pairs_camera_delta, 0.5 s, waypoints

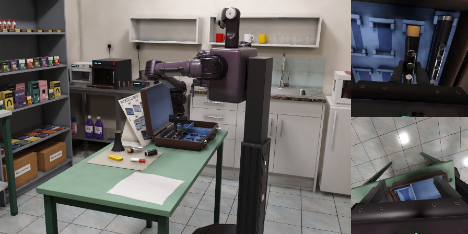R 175 -144 2509, -2 97 23, 87 13 -48, 110. L 19 102 2154, -2 97 23, -95 -9 30, 26. Base. Camera 650, 2 -97 -23

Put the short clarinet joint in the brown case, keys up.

R: position x=+0 y=+0 z=+0 | L: position x=+0 y=+1 z=-1 rotation rx=+0.1 ry=+0.0 rz=+0.0 grip=-8 | base forward=+0 left=+0 turn_left=+0.0
